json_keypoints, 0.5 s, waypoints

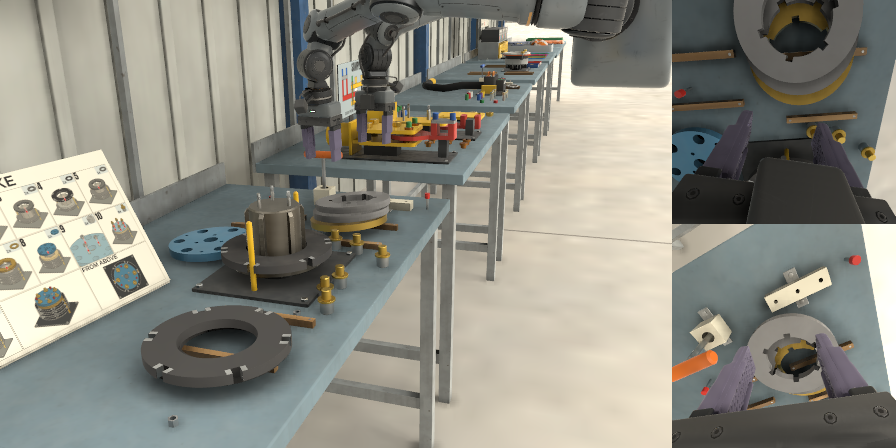R 594 -53 192, -1 9 -100, -99 13 2, 64. L 623 173 194, -3 -5 -100, -99 13 2, 64. Base. Camera -115 1484 523, 45 -83 -32, -88 -47 -3
{"right": {"points": [594.9, -63.3, 311.2, 635.3, -58.3, 190.7, 552.1, -47.1, 192.6]}, "left": {"points": [626.1, 179.4, 314.0, 581.2, 178.4, 195.1, 664.5, 167.6, 193.4]}, "base": [0.0, 0.0, 0.000]}

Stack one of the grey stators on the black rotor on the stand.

{"right": {"points": [605.9, -72.2, 220.3, 637.9, -62.3, 97.7, 555.0, -52.0, 105.6]}, "left": {"points": [636.6, 169.7, 230.8, 583.5, 173.3, 115.3, 666.5, 163.1, 107.4]}}
